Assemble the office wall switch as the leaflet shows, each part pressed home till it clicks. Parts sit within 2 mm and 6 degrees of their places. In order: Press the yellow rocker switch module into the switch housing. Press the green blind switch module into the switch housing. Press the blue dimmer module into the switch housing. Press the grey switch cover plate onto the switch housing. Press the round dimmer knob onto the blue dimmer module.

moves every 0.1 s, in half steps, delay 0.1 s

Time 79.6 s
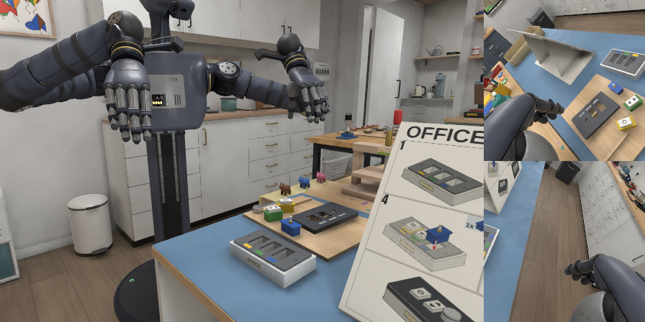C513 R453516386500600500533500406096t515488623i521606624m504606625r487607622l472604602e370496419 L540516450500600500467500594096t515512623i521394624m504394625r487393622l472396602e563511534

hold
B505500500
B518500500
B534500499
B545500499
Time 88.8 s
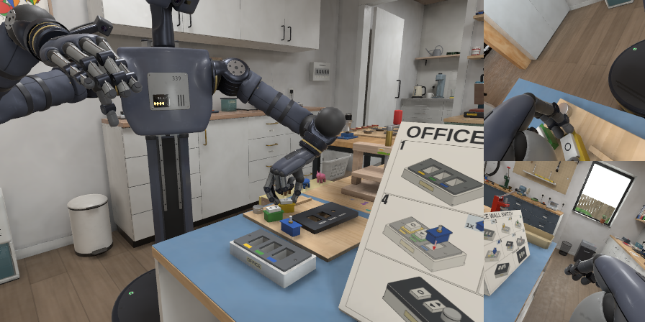C513 R457502354549586487555458428096t515488623i521606624m504606625r487607622l472604602e353506406 L527566429500600500599500510030t515476624i524432625m506429625r490460563l479461557e561531504

Lr500500497l500500498
Lr500500497l500500498
L500494500
L500480500r500499497l500499498
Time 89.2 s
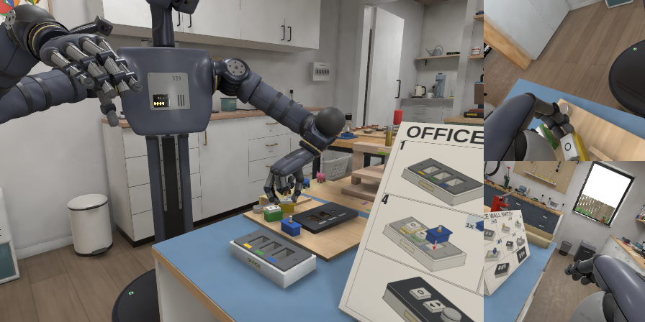C513 R457502354549586487555458428096t515488623i521606624m504606625r487607622l472604602e353506406 L527566429500600500599500510030t515476624i524432625m506429626r490460559l479460554e561531504

L497460494
L494442485500498500500
L486436464502490502500r500499499l500499499
L476444439505478503500
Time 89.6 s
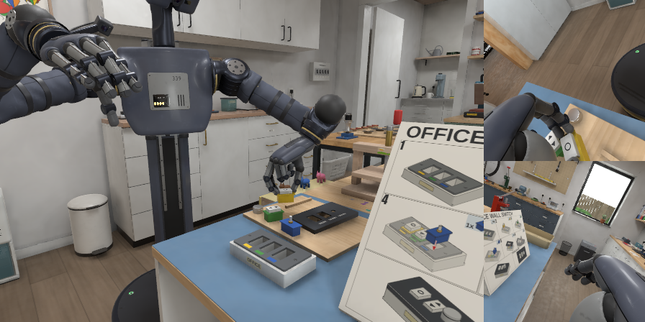C513 R457502354549586487555458428096t515488623i521606624m504606625r487607622l472604602e353506406 L526557426500600500599500512030t515476624i524432625m506429626r490459557l478459552e561529501

L470460422505470505500
L468476414505466505500r499499499l500500499
L468488412505466505500
L466494410503466506500
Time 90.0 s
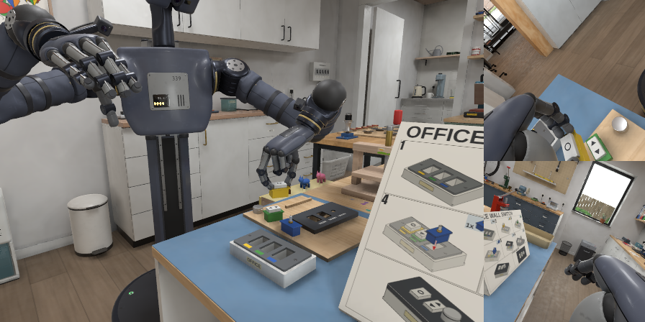C513 R457502354549586487555458428096t515488623i521606624m504606625r487607622l472604602e353506406 L520549410496600504594502533030t515475624i524432625m506429626r490458556l478458551e557528487

L465500408503466506500
L465506408503466506500
L469510416501468506500
L475516429501472506500
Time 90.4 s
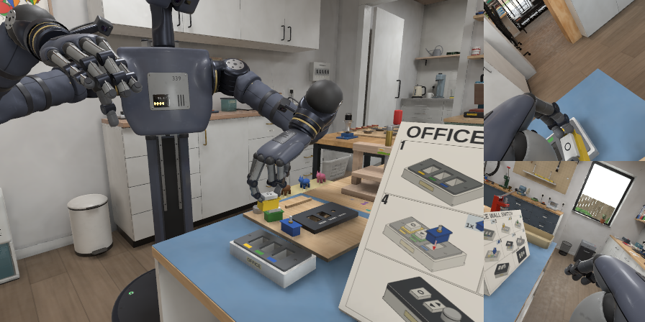C513 R457502354549586487555458428096t515488623i521606624m504606625r487607622l472604602e353506406 L512550391490599506583505555030t514475624i524432625m506429626r490458556l478458551e549528474

L481522446501478504500
L489528465498482502500
L493526481498488502500
L497522492
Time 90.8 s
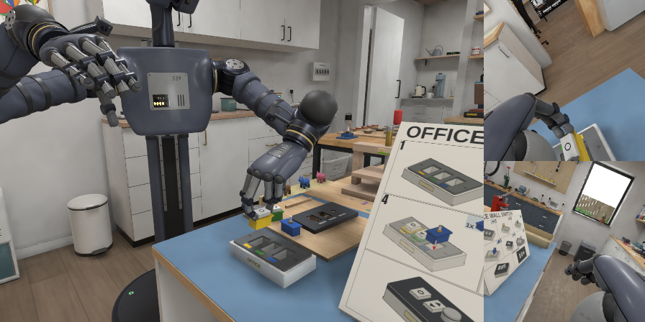C513 R457502354549586487555458428096t515488623i521606624m504606625r487607622l472604602e353506406 L509554380487599505574507567030t514475624i524432625m506429626r490458556l478458551e543529467

L500514498
hold
hold
hold
L500502502498500498500
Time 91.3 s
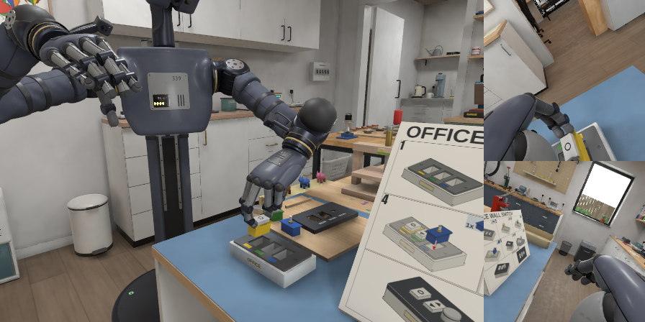C513 R457502354549586487555458428096t515488623i521606624m504606625r487607622l472604602e353506406 L508557380486599504573507568030t515475624i524432625m506429626r490458556l478458551e542530468

L500506502
L500510502498500498500
L500512500
L500512500498500498500
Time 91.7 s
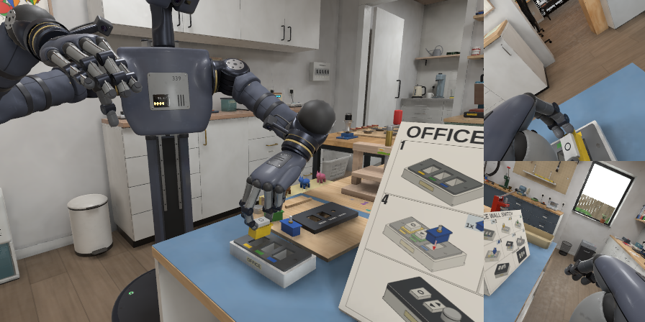C513 R457502354549586487555458428096t515488623i521606624m504606625r487607622l472604602e353506406 L509558380487599503573507568030t515475624i524432625m506429626r490458556l478458551e542531468

L498508500
L500504500
L500504500
L500504500
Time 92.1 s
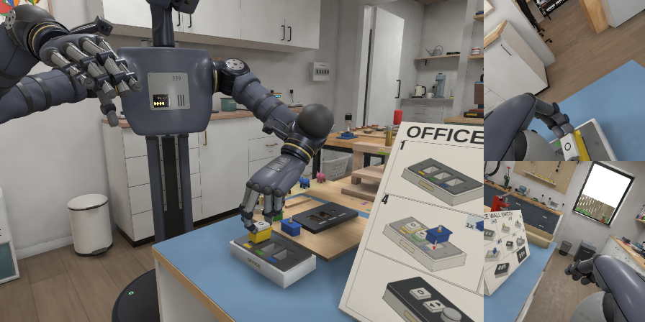C513 R457502354549586487555458428096t515488623i521606624m504606625r487607622l472604602e353506406 L509560380488599502573508568030t514475624i524432625m506429626r490458556l478458551e542532469

L502504500
L504504499
L502502502498500498500
L500504502497500492500
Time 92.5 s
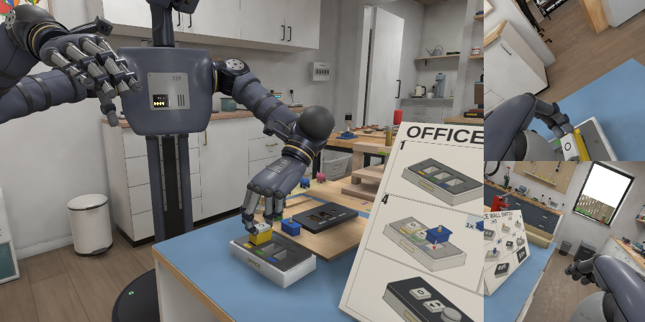C513 R457502354549586487555458428096t515488623i521606624m504606625r487607622l472604602e353506406 L509561380488599502573508568030t515475624i524432625m507429626r490458556l478458551e542532469

L496506503496500488500
L494510503494500489500
L492512503494500489500
L492510503496500488500
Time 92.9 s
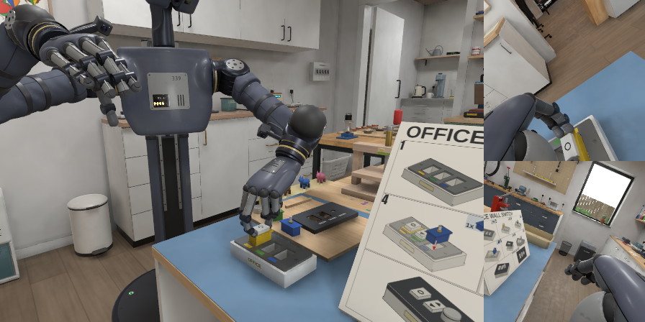C513 R457502354549586487555458428096t515488623i521606624m504606625r487607622l472604602e353506406 L508562380495600498574505568030t514475624i524432625m507429626r490458556l478458551e543533470

L494504501497500492500
L498502500
hold
hold
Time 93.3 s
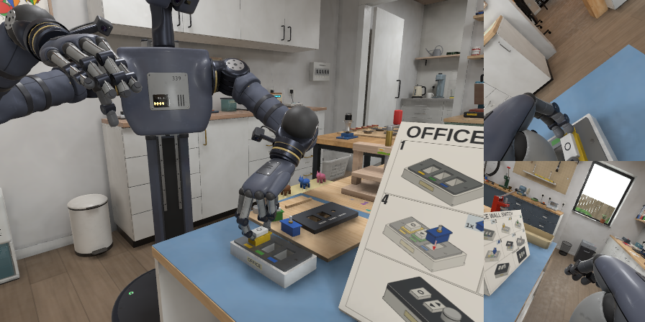C513 R457502354549586487555458428096t515488623i521606624m504606625r487607622l472604602e353506406 L508563380500600497574502567030t514475624i524432625m507429626r490458556l478458551e543533471

hold
L500504500
L500508500
L500512500
L500518500
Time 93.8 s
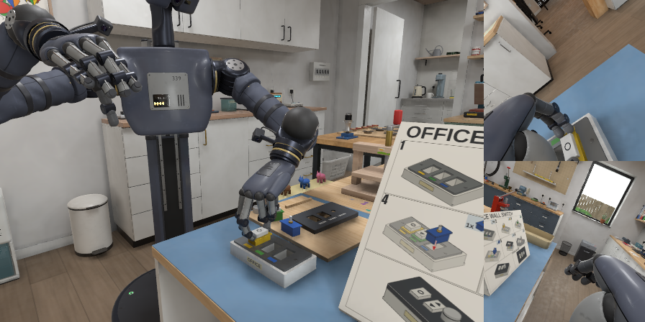C513 R457502354549586487555458428096t515488623i521606624m504606625r487607622l472604602e353506406 L507563380500600496574503568030t514475624i524432625m507429626r490458556l478458551e543533471

L500522502
L500526502
L502528502
L502526502
